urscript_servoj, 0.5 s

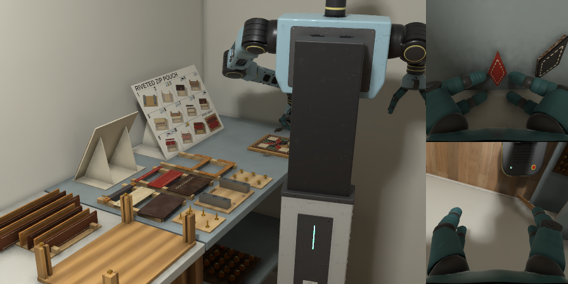R joints 29 86 -41 143 78 -85 -35, 305 -275 195, 0 0 -100, 0 100 0, 112, tips 19 -66 131, 19 66 131, -19 66 131, -19 -66 131. L joints 55 32 -85 78 -126 58 126, 534 141 3, 24 -7 -97, 29 96 0, 30, tips 19 23 109, 19 -23 109, -19 -23 109, -19 23 109. Torso joints 841. Base. Camera -1571 -73 739, 90 25 -35, 27 -96 0
servoj([0.5074, 1.4973, -0.7242, 2.4880, 1.3594, -1.4921, -0.6025]) # right
rq_move(0) # right
set_thumb([0.019, -0.066, 0.131]) # right
set_index([0.019, 0.066, 0.131]) # right
set_middle([-0.019, 0.066, 0.131]) # right
set_ring([-0.019, -0.066, 0.131]) # right
servoj([0.9638, 0.5536, -1.4918, 1.3567, -2.2014, 1.0185, 2.2073]) # left
rq_move(187) # left
set_thumb([0.019, 0.023, 0.109]) # left
set_index([0.019, -0.023, 0.109]) # left
set_middle([-0.019, -0.023, 0.109]) # left
set_ring([-0.019, 0.023, 0.109]) # left
set_torso([0.841])
set_base([0.000, 0.000, 0.0000])

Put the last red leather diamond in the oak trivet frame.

servoj([0.9632, 0.5548, -1.4920, 1.3582, -2.2030, 1.0172, 2.2086]) # left
rq_move(209) # left
set_thumb([0.019, 0.018, 0.109]) # left
set_index([0.019, -0.018, 0.109]) # left
set_middle([-0.019, -0.018, 0.109]) # left
set_ring([-0.019, 0.018, 0.109]) # left
set_base([0.000, 0.000, -0.0004])
